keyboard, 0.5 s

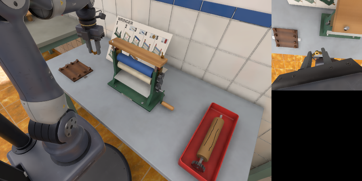R -194 370 609, 0 100 1, 95 0 -30, 33. Camera 607, 1 73 69, 100 -2 0

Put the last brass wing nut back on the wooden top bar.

> d61 r72 w22 e3 x33
